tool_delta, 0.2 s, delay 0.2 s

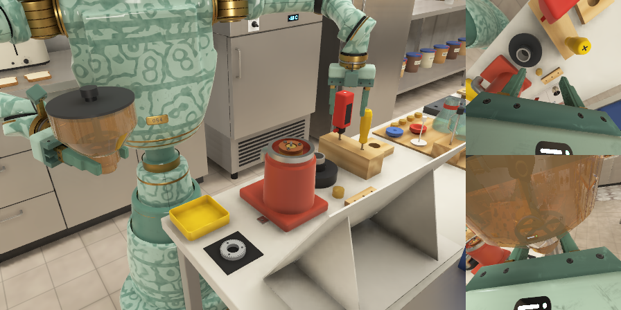R -220 294 529, 86 18 -48, -48 0 -88, 52. L 295 378 910, 0 100 -3, 96 -1 -27, 68. Base. Camera 1374, -2 49 87, 100 3 0

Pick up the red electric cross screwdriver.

R501500500500500500490 L586500456500500558500 B500500500
